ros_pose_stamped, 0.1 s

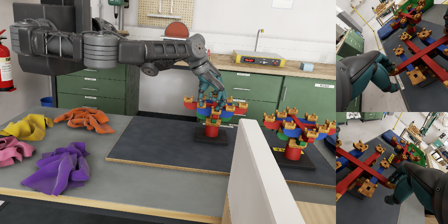R 662 -14 199, -9 -1 -100, 98 16 -9, 48, tips 15 15 124, 24 78 126, 6 78 125, -10 40 66. L 624 215 199, -9 -2 -100, -98 -16 9, 47, tips 15 -15 124, 24 -77 125, 6 -77 125, -10 -41 65. Base. Camera 783 -1106 549, -24 91 -34, 96 28 7
right_pose: {position: {x: 0.6621, y: -0.0145, z: 0.1992}, orientation: {x: -0.646, y: -0.762, z: 0.034, w: 0.029}}
right_gripper: {position: 0.0481}
right_thumb: {thumb_x: 0.0150, thumb_y: 0.0149, thumb_z: 0.1243}
right_index: {index_x: 0.0240, index_y: 0.0784, index_z: 0.1256}
right_middle: {middle_x: 0.0065, middle_y: 0.0776, middle_z: 0.1253}
right_ring: {ring_x: -0.0098, ring_y: 0.0401, ring_z: 0.0655}
left_pose: {position: {x: 0.6243, y: 0.2145, z: 0.1988}, orientation: {x: 0.761, y: -0.648, z: -0.028, w: 0.034}}
left_gripper: {position: 0.0466}
left_thumb: {thumb_x: 0.0148, thumb_y: -0.0153, thumb_z: 0.1245}
left_index: {index_x: 0.0237, index_y: -0.0767, index_z: 0.1248}
left_middle: {middle_x: 0.0058, middle_y: -0.0772, middle_z: 0.1248}
left_ring: {ring_x: -0.0098, ring_y: -0.0407, ring_z: 0.0654}
base: {forward: 0.0000, left: 0.0000, turn_left: 0.000}

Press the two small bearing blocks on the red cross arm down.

right_pose: {position: {x: 0.6569, y: -0.0162, z: 0.1842}, orientation: {x: -0.646, y: -0.761, z: 0.047, w: 0.036}}
right_gripper: {position: 0.0486}
right_thumb: {thumb_x: 0.0150, thumb_y: 0.0142, thumb_z: 0.1241}
right_index: {index_x: 0.0243, index_y: 0.0790, index_z: 0.1257}
right_middle: {middle_x: 0.0064, middle_y: 0.0782, middle_z: 0.1257}
right_ring: {ring_x: -0.0098, ring_y: 0.0400, ring_z: 0.0656}
left_pose: {position: {x: 0.6196, y: 0.2149, z: 0.1849}, orientation: {x: 0.760, y: -0.647, z: -0.043, w: 0.045}}
left_gripper: {position: 0.0481}
left_thumb: {thumb_x: 0.0149, thumb_y: -0.0146, thumb_z: 0.1244}
left_index: {index_x: 0.0237, index_y: -0.0782, index_z: 0.1251}
left_middle: {middle_x: 0.0069, middle_y: -0.0785, middle_z: 0.1251}
left_ring: {ring_x: -0.0098, ring_y: -0.0406, ring_z: 0.0649}
